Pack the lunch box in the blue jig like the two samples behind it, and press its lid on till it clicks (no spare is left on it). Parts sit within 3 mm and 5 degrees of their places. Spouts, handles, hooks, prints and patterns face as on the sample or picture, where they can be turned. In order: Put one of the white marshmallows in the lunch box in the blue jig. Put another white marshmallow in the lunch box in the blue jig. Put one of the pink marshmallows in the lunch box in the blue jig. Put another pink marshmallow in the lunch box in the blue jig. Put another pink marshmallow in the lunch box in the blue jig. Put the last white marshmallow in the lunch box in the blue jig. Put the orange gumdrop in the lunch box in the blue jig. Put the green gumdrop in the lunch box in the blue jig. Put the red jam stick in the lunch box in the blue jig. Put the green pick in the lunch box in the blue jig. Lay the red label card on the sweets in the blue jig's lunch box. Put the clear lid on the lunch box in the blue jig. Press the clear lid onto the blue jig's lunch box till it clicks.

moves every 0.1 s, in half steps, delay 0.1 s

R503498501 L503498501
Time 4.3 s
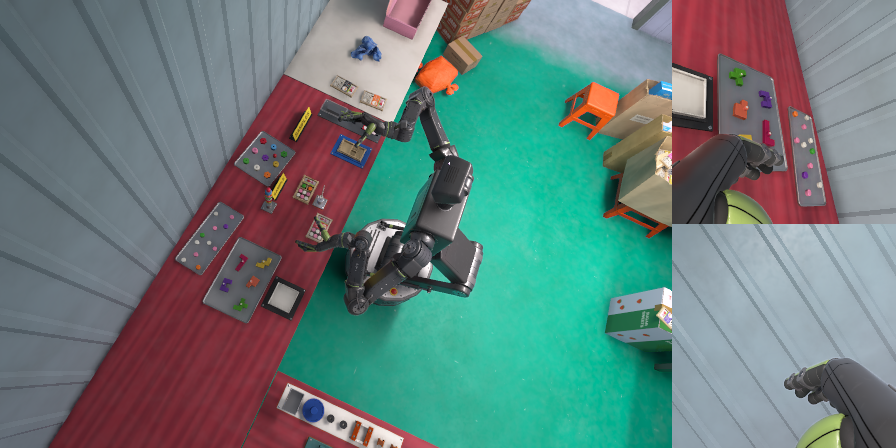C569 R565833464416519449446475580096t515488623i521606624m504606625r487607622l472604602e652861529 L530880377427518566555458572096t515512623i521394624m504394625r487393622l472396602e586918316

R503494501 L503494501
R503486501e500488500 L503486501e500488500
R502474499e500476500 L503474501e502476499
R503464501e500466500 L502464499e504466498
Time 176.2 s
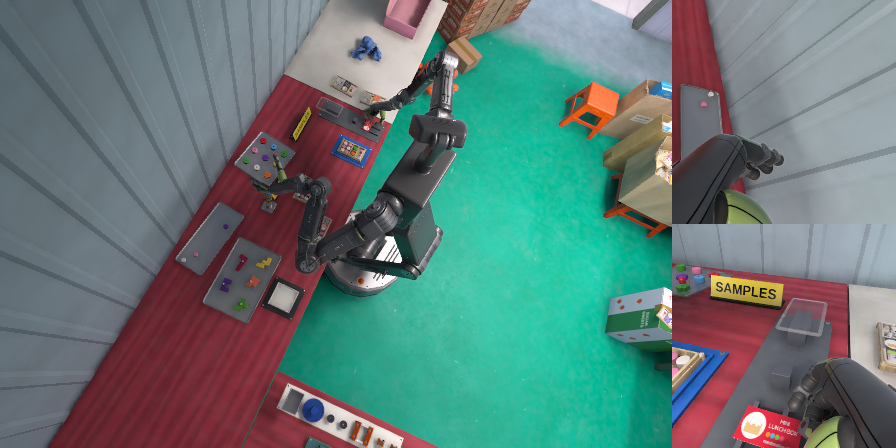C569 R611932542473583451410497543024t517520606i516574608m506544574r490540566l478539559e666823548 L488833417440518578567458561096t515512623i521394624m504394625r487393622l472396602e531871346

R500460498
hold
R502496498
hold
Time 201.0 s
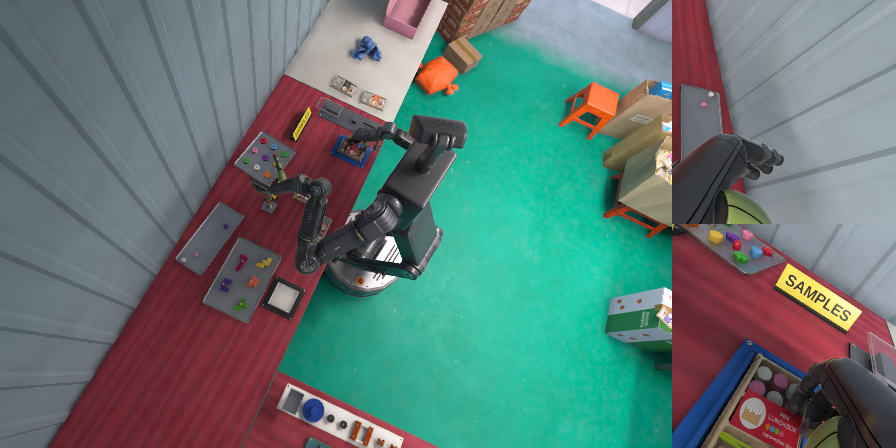C569 R592936506490599489408495540023t517520606i517573608m506543572r490540565l479539558e689907481 L488833417440518578567458561096t515512623i521394624m504394625r487393622l472396602e531871346

hold
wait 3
R502500502e496504494
Re496504494
hold
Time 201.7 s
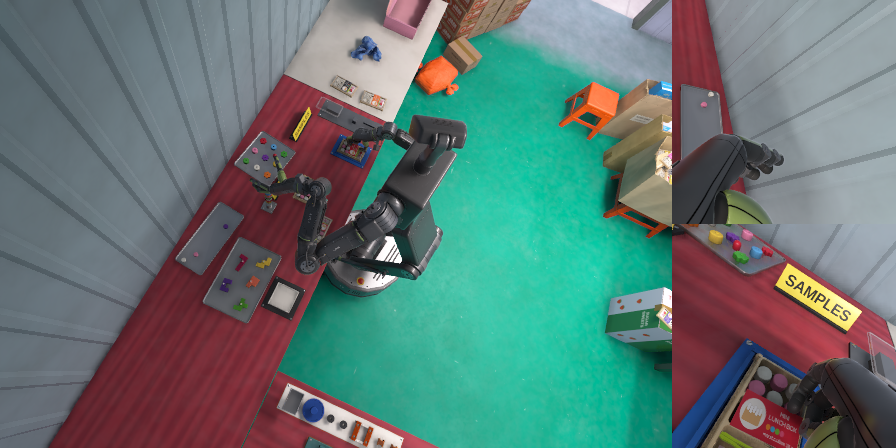C569 R592936506490599489408495540023t517520606i517573608m506543572r490540565l479539558e688907480 L488833417440518578567458561096t515512623i521394624m504394625r487393622l472396602e531871346

hold
hold
R502498498500504498500
R504496496500506496500
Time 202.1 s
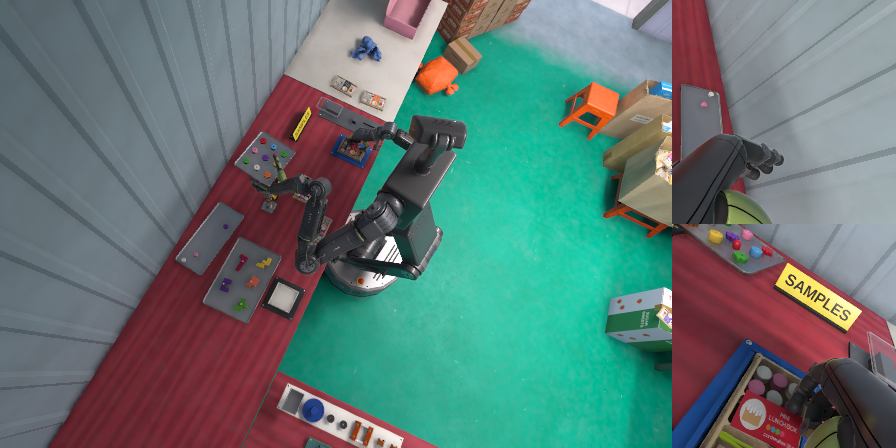C569 R592936506490599489408495540023t517520606i517573608m506543572r490540565l479539558e688907480 L488833417440518578567458561096t515512623i521394624m504394625r487393622l472396602e531871346

R506496496500506494500
R506498496502506494500i500500499
R502498496506504494500
R502498498512502493500
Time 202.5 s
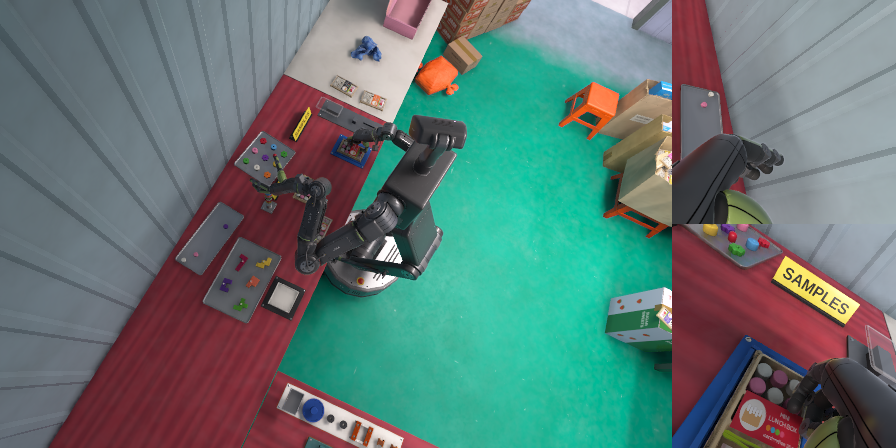C569 R593936505494599490410499544023t517520606i517573608m506543572r490540565l479539558e687908478 L488833417440518578567458561096t515512623i521394624m504394625r487393622l472396602e531871346

R500498500514500493500
R500500500516500493500i500500501
R500498500516500493500
R502498498514500493500
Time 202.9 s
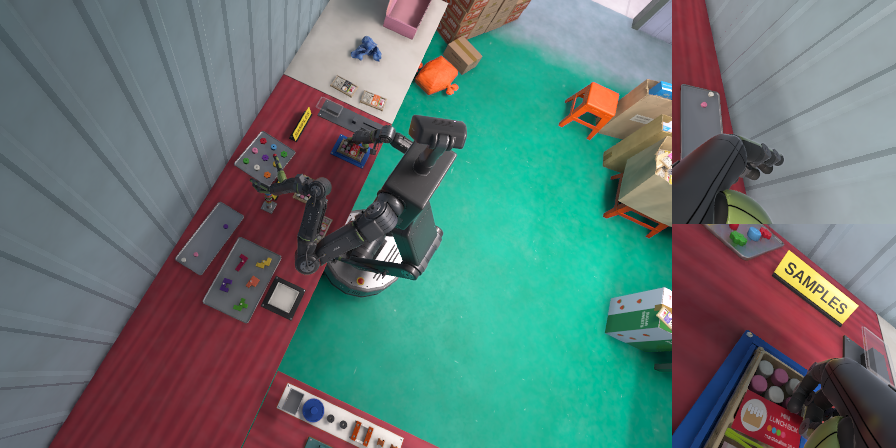C569 R593936506499600500411499545023t517520606i517573607m506543572r490540565l479539558e685909476 L488833417440518578567458561096t515512623i521394624m504394625r487393622l472396602e531871346

R502498498514500493500
R500500498516500493500
R500500500516500493500
R500498500514500493500
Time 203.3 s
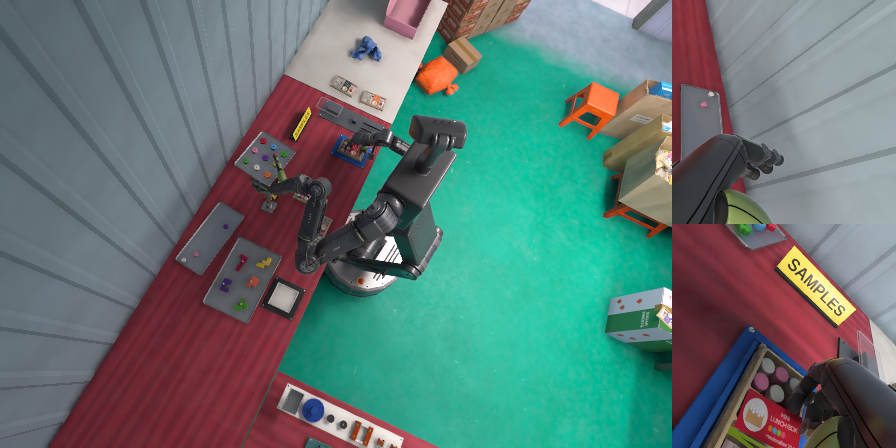C569 R593935505504599511411499545023t517520606i517573608m506543572r490540565l479539558e683910475 L488833417440518578567458561096t515512623i521394624m504394625r487393622l472396602e531871346

R502498500514500493500
R502500498516500493500
R500500500515500491500
R500498500514500493500
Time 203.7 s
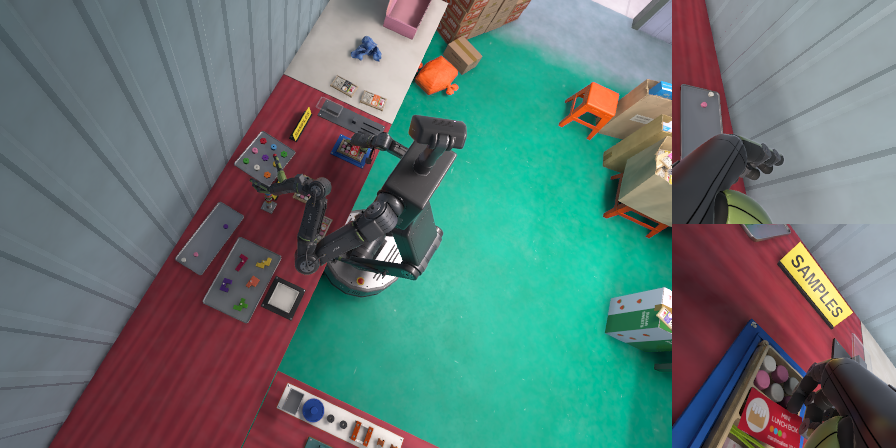C569 R593935506509598520411499545023t517520606i517573608m506543572r490540565l479539558e681911473 L488833417440518578567458561096t515512623i521394624m504394625r487393622l472396602e531871346

R500498500508500495500
R502500500
hold
hold
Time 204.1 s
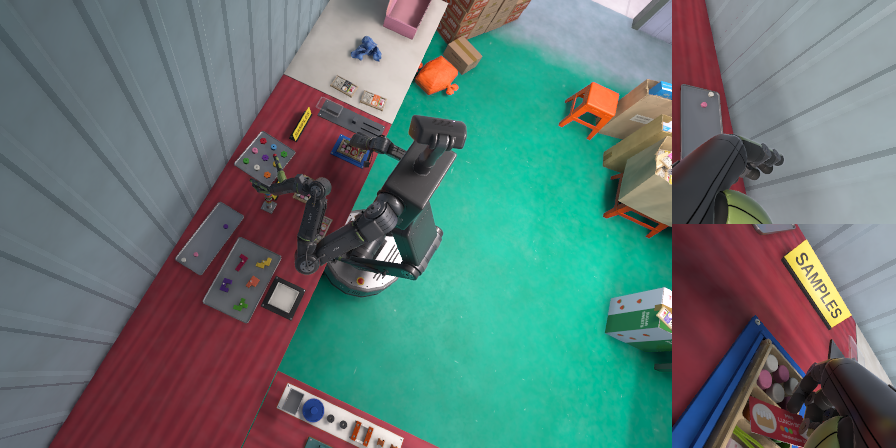C569 R593935506513595528410500544023t517520606i517573608m506543572r490540565l479539558e679911472 L488833417440518578567458561096t515512623i521394624m504394625r487393622l472396602e531871346

hold
hold
R502498502494500504500
R502498502486500507500
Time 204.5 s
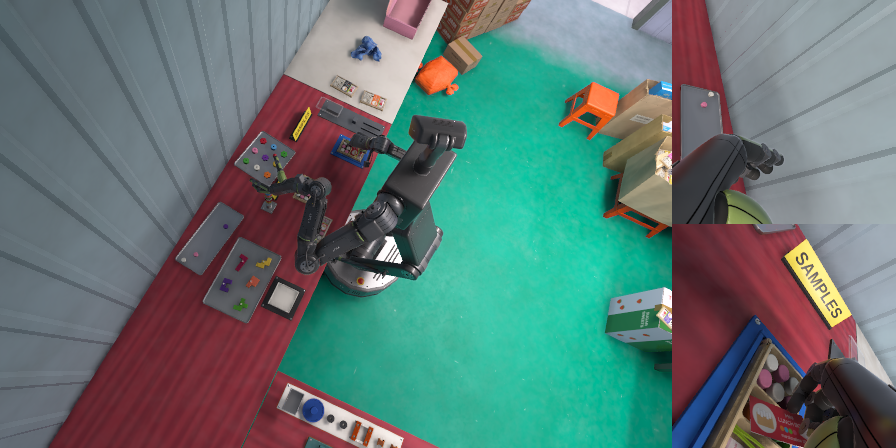C569 R593935506513595528410500544023t517520606i517573608m506543572r490540565l479539558e680911472 L488833417440518578567458561096t515512623i521394624m504394625r487393622l472396602e531871346

R502498502483500509500
R502498504483500509500
R504498504483500509500
R502498502483500509500
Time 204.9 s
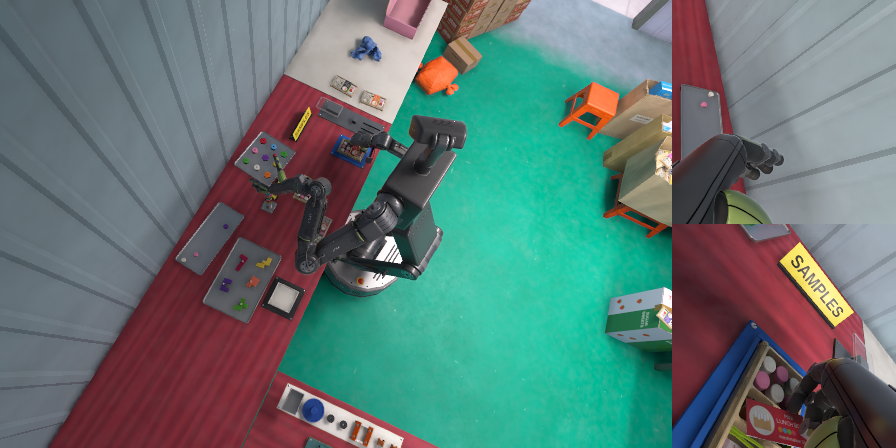C569 R593935506508598517411499545023t517520606i517573608m506543572r490540565l479539558e681911474 L488833417440518578567458561096t515512623i521394624m504394625r487393622l472396602e531871346

R502498502483500509500i500499499
R502500502483500509500i499499499
R502500502483500509500
R502500502483500509500
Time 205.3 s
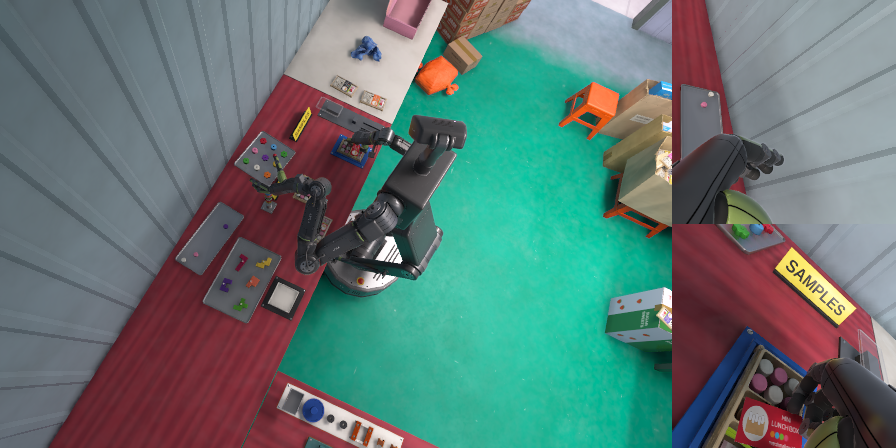C569 R593935506501600504411499545023t517520606i517572607m506543572r490540565l479539558e684910475 L488833417440518578567458561096t515512623i521394624m504394625r487393622l472396602e531871346

R504500504483500509500i499500500
R502500504485500509500
R502500502490500505500
hold
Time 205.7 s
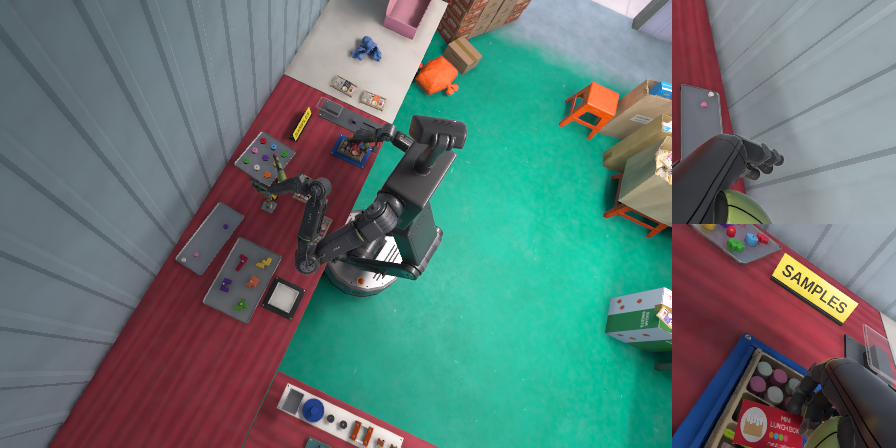C569 R593935505494599491411499545023t517520606i517572607m506543572r490540565l479539558e686908477 L488833417440518578567458561096t515512623i521394624m504394625r487393622l472396602e531871346

Ri499500501
hold
hold
Ri499500500
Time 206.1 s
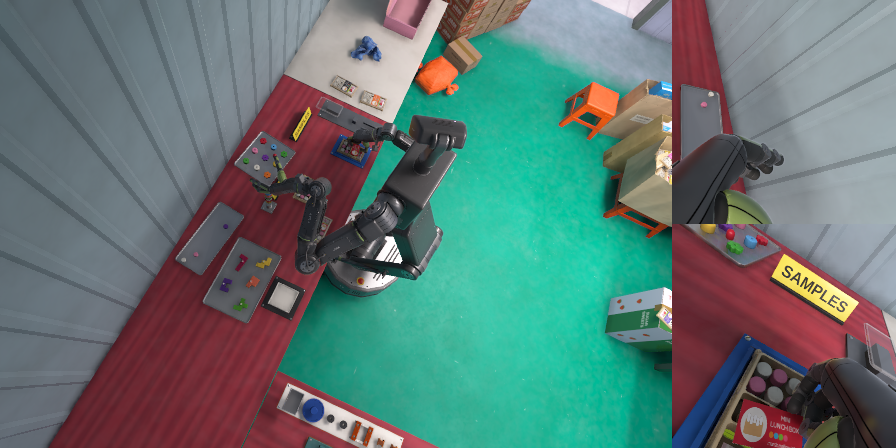C569 R593936505494599490411499545023t517520606i517572608m506543572r490540565l479539558e686908478 L488833417440518578567458561096t515512623i521394624m504394625r487393622l472396602e531871346

R500498500500498502500
R498498502500496504500
R498500504500494504500
R498502504500494504500
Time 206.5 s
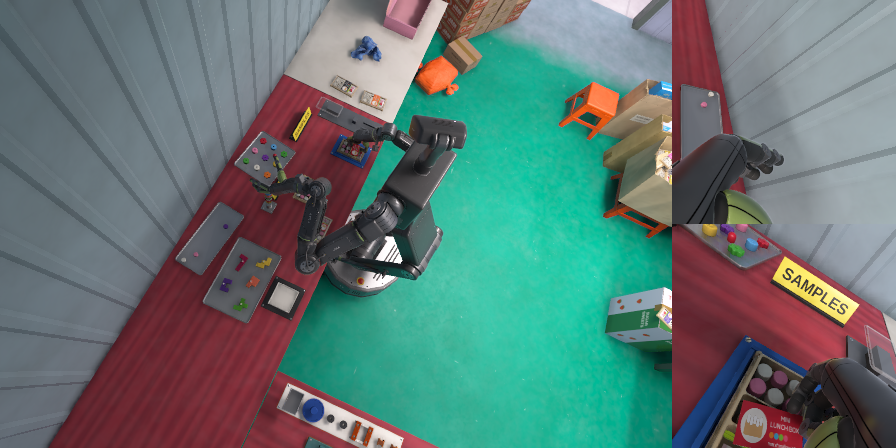C569 R592935506493599490410498544023t517520606i516572608m506543572r490540565l479539558e687908478 L488833417440518578567458561096t515512623i521394624m504394625r487393622l472396602e531871346

R498500504500494504500
Ri500501499
hold
hold
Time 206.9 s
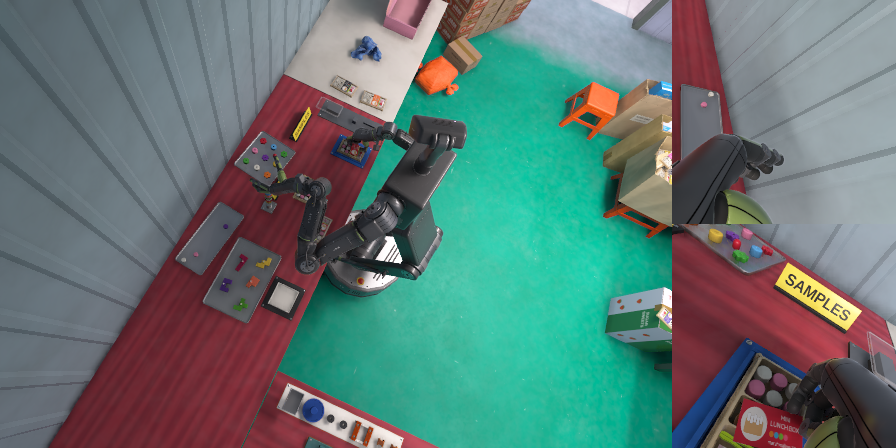C569 R592936506491599490409496540023t517520606i516572608m506543572r490540565l479539558e688907480 L488833417440518578567458561096t515512623i521394624m504394625r487393622l472396602e531871346

Rt500504500i500495500m500500502r500500501l500500501
Ri500495500
hold
Rt500503500i500498500
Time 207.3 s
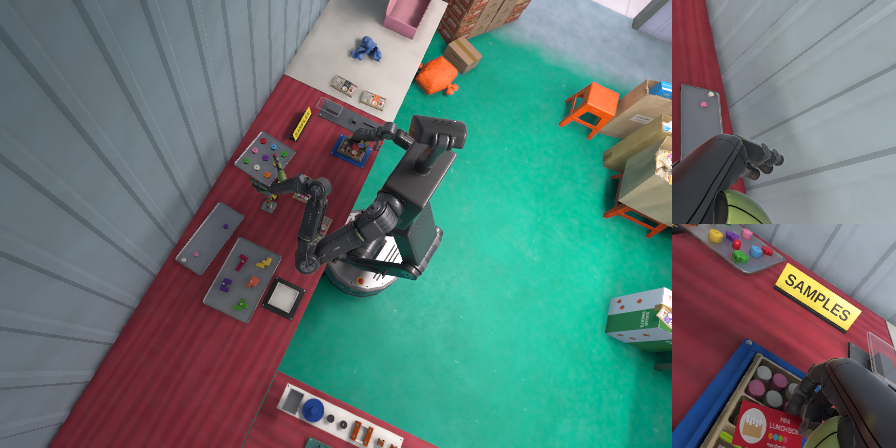C569 R592936506491599490409496540019t517522606i517569607m506543574r490540566l479539559e688907480 L488833417440518578567458561096t515512623i521394624m504394625r487393622l472396602e531871346

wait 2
Rt500498500i500499500m500500499
Rt500498500r500500499l500500499
hold
Rm500500499
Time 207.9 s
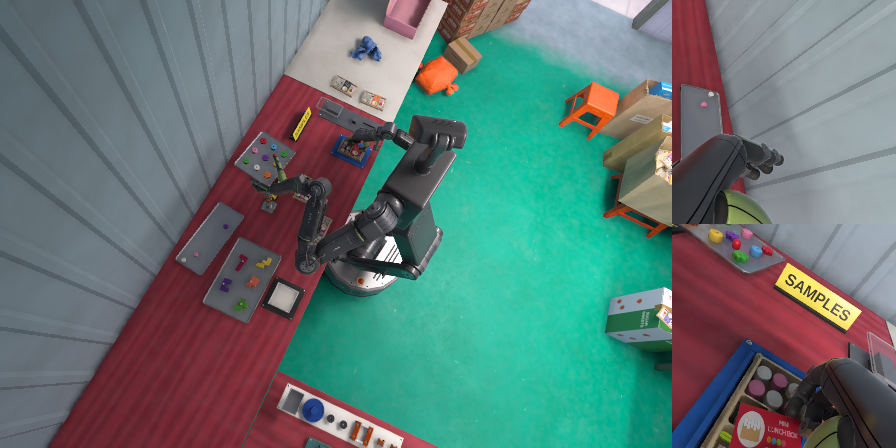C569 R592936506491599490409496540016t517524606i517568608m506543574r490540566l479539559e688907480 L488833417440518578567458561096t515512623i521394624m504394625r487393622l472396602e531871346

hold
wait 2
R502496500r500501499
R502494500
R502492500
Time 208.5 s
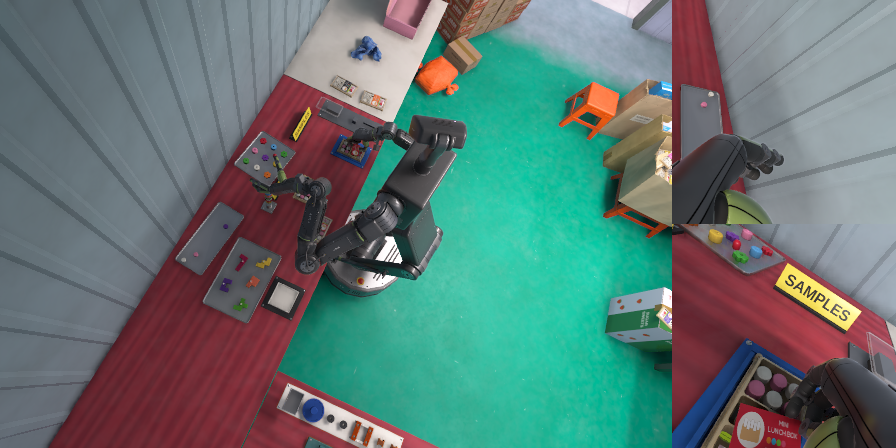C569 R592935506491599490409496540017t517523606i517567608m506543573r490540564l479539558e688907480 L488833417440518578567458561096t515512623i521394624m504394625r487393622l472396602e531871346

hold
hold
hold
R502498504500504500500
R503498510500510500500
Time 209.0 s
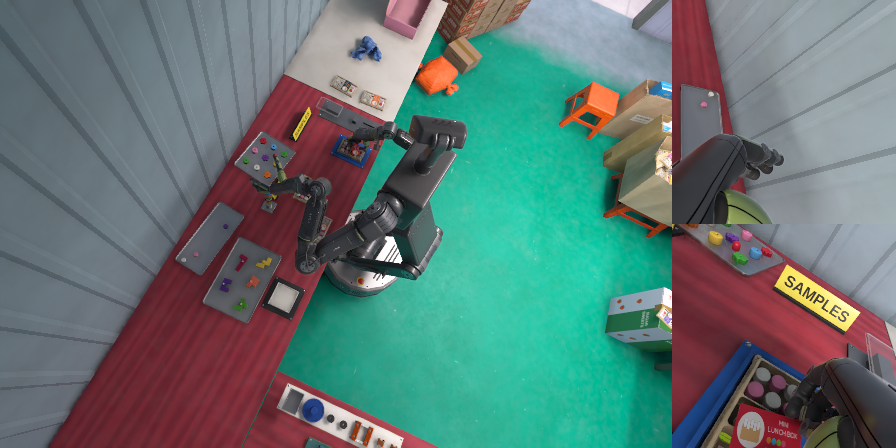C569 R592935506491599490409496540017t517523606i517567607m506543573r490541564l479539558e688907480 L488833417440518578567458561096t515512623i521394624m504394625r487393622l472396602e531871346

R505498512500516500500
R507498514500522500500
R507498514500524500500
R505500514500524500500
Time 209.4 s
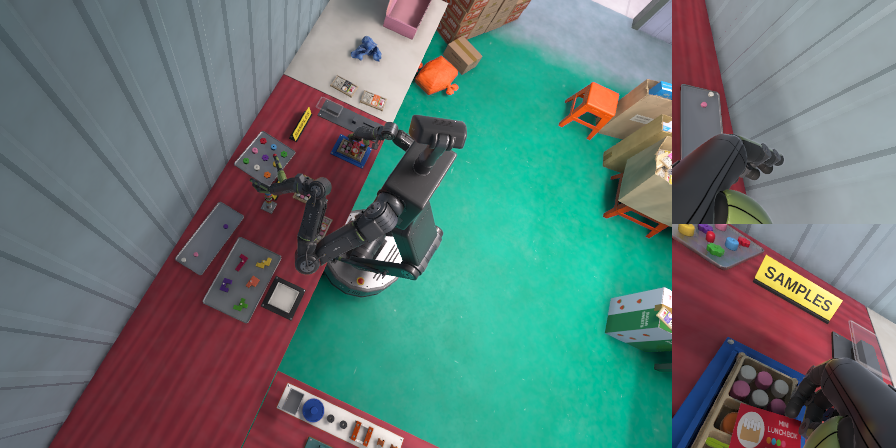C569 R593934509490599491415496552017t517523606i517567607m506543573r490541564l479539558e687908476 L488833417440518578567458561096t515512623i521394624m504394625r487393622l472396602e531871346

R505500512500518500500
R505498510500512500500
R502498506
hold
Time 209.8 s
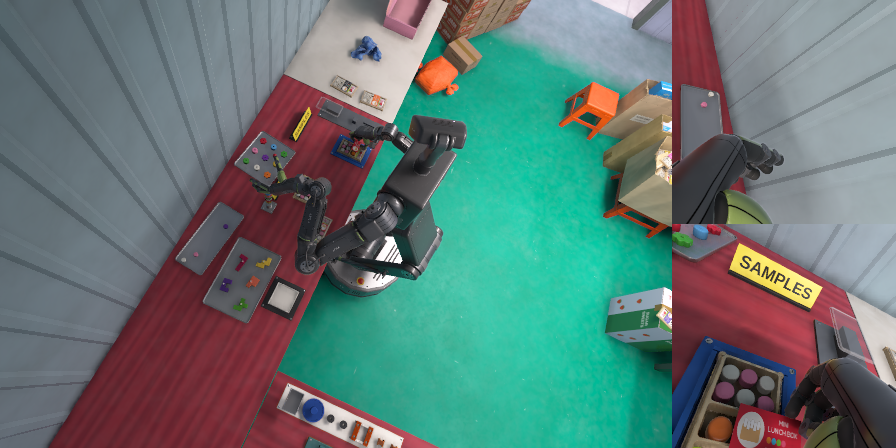C569 R594934511489599492422496562017t517523606i517567607m506543573r490541564l479539558e685910471 L488833417440518578567458561096t515512623i521394624m504394625r487393622l472396602e531871346

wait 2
Lt505497501i500497499m500499500
Lt534476501i501487494m500492499r500497499
Lt557446489i503478488m500478495r499488496l498496497
Lt553420469i505468477m500465486r497476488l494493495
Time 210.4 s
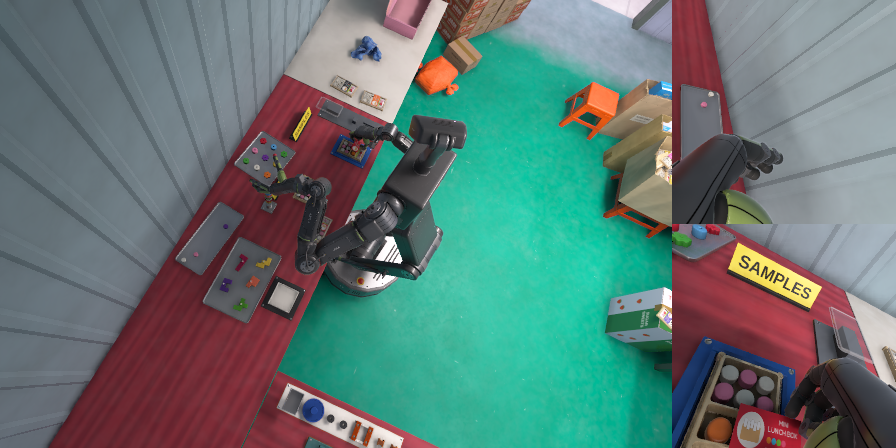C569 R593934511489599492422496562017t517523606i517567607m506543573r490541564l479539558e684910471 L488833417440518578567458561096t518510624i521393624m504393625r487393622l472396602e531871346

Lt516411454i505474479m500468484r496472484l491487489
Lt486433461m500480486r497480487l490484486
Li501496495m500490491r498490492l493489489
Lt487490496i500501500m501497496
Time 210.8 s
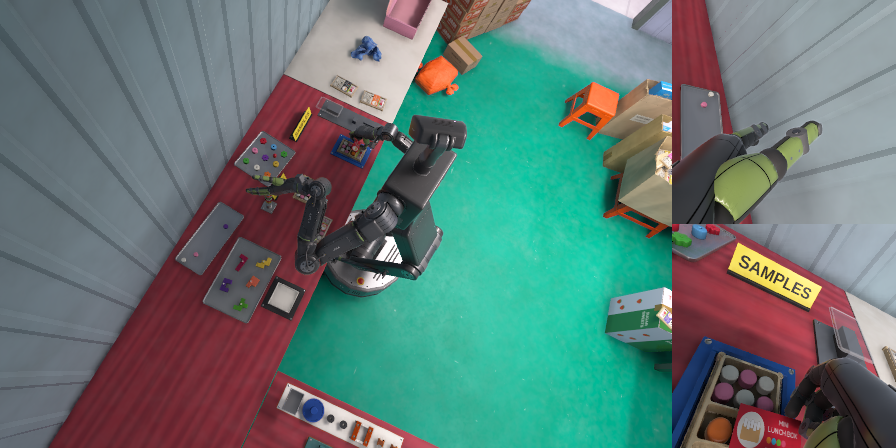C569 R593934511489599492422496562017t517523606i517567607m506543573r490541564l479539558e684910471 L488833417440518578567458561047t578420587i526360602m504356611r484366608l466388597e531871346

Lt494501505i501507506m500518511r500509506l499499499
Lt493510512i502515512m501575517r503554518l502522512
Lt485516515i502522515m501605480r506595492l511564507
Lt477519513i502518510m501583446r506587453l517579475
